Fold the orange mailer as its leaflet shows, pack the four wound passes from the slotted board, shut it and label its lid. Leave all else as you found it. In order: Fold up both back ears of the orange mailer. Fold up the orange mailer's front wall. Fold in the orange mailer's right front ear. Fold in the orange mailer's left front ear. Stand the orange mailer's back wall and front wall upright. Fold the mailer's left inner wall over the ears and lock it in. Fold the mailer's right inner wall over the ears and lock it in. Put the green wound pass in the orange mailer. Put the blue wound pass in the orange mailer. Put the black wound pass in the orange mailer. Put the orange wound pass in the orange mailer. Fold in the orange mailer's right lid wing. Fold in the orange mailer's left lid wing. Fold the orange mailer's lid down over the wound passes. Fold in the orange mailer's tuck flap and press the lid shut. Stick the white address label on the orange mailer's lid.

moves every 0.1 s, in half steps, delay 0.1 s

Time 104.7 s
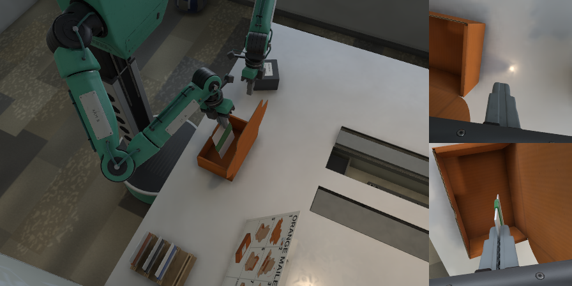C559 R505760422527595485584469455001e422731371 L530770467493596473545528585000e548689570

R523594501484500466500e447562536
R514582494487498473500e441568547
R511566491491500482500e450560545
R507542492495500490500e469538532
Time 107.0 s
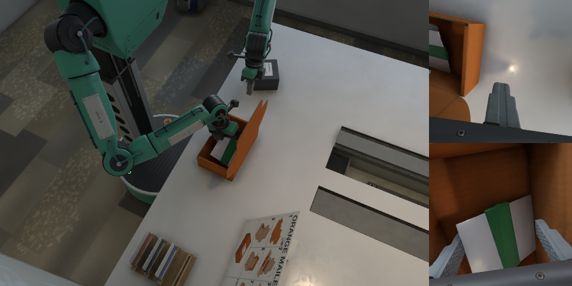C559 R509795423521597488585476454090e415748386 L530769467493596473545528585000e548689570

R482516509514500528500
R487472507508500515500
R495426503e519482485
R498404499499500497500e519476479
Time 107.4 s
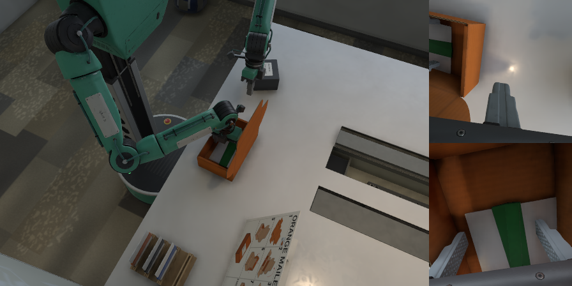C559 R506797425502600499588497453090e420748388 L530770467493596473545528585000e548689570

R498408499497500495500e520478483
R498440499
hold
hold
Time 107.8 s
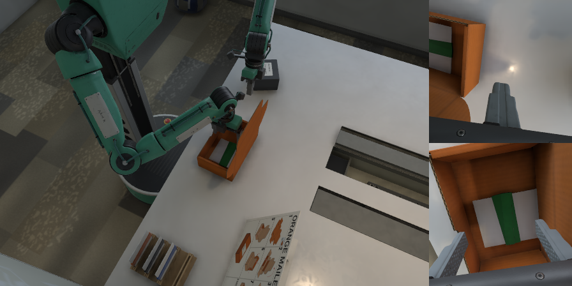C559 R506780424505600498588494453090e423744384 L530770467493596473545528585000e548689570

hold
R469474465500500500460
R440452429500500500460
R429446405500500500460
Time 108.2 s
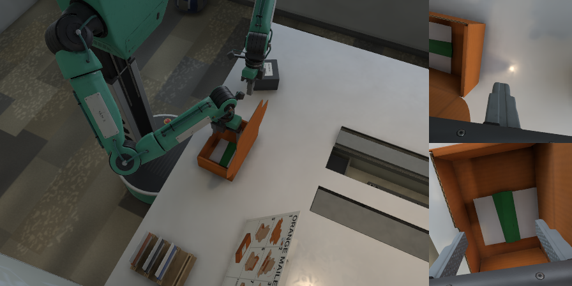C559 R505778422505600498588495453086e421744382 L530770467493596473545528585000e548689570

R433456398500500500470e427458438
R443468392501500503500e429452440
R451476388501498503500
R453480387
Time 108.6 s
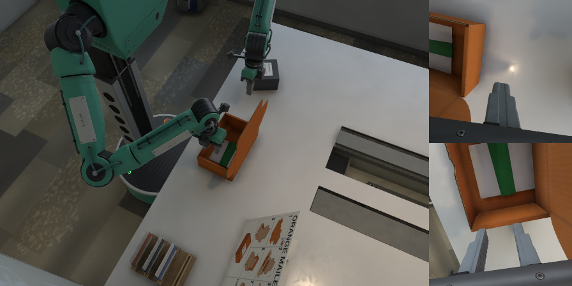C559 R491769401505600498588495453034e405735369 L530769467493596473545528585000e548689570

R454480385499498502500
R454480385
R454480385501500503500
R454482385501500503500
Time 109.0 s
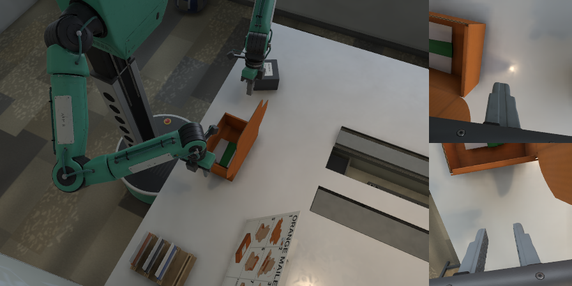C559 R482765376504600499589496454034e390726361 L530770467493596473545528585000e548689570

R456480386499498502500e455450476
R455480388499498502500
R455480388
R454480385499500502500
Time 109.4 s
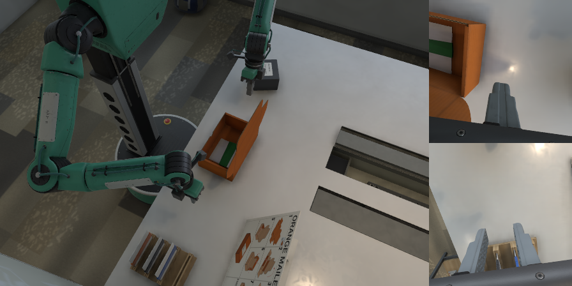C559 R473761351502600499589498455034e379715356 L530770467493596473545528585000e548689570

R456480386
R456480386499498502500
R457482395
R472488435499500502500
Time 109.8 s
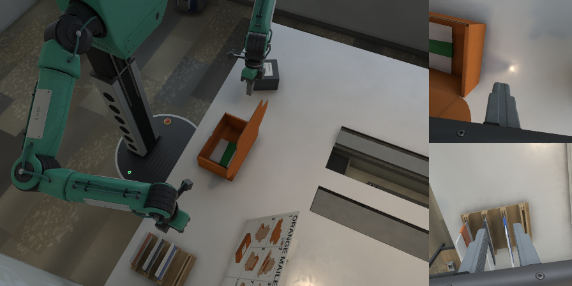C559 R464758326501600500589499455034e374708353 L530769467493596473545527585000e548689570

hold
hold
R500496506
hold
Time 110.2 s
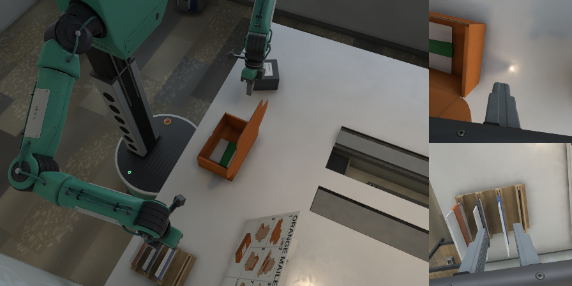C559 R460757318500600500589500455034e373707353 L530770467493596473545527585000e548689570

hold
R499498504
hold
R500496506
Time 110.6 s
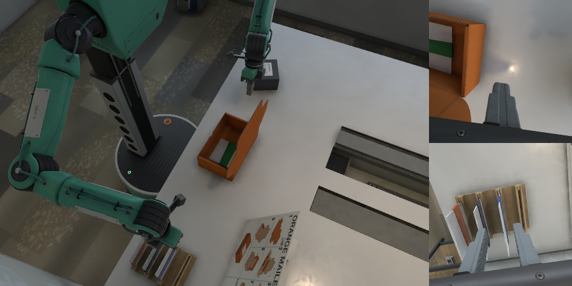C559 R460757318500600500589500455034e373707353 L530770467493596473545527585000e548689570

hold
hold
hold
R494532494
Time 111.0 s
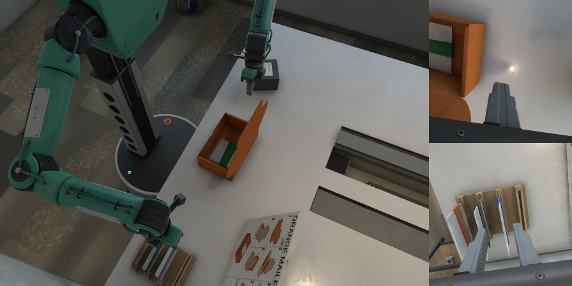C559 R460756318500600500589500455034e373707353 L530770467493596473545527585000e548689570

R490564484
R490576484
R493568487
R495562494
